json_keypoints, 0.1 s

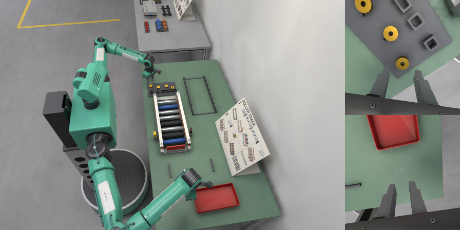R 489 -478 192, 0 0 -100, -2 -100 0, 22. L 407 490 69, 0 0 -100, -77 -64 0, 40. Base. Camera 312 -827 1350, 13 59 -80, 98 -18 3
{"right": {"points": [489.0, -478.3, 312.1, 489.4, -456.9, 192.1, 488.4, -499.3, 192.1]}, "left": {"points": [406.6, 490.1, 189.1, 383.8, 470.6, 69.0, 429.9, 509.4, 69.1]}, "base": [0.0, 0.0, 0.000]}

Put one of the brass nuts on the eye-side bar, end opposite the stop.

{"right": {"points": [488.8, -478.5, 312.2, 489.2, -456.9, 192.2, 488.2, -499.3, 192.1]}, "left": {"points": [406.8, 489.5, 179.3, 384.0, 469.9, 59.3, 430.1, 508.7, 59.4]}, "base": [0.0, -0.1, 0.000]}
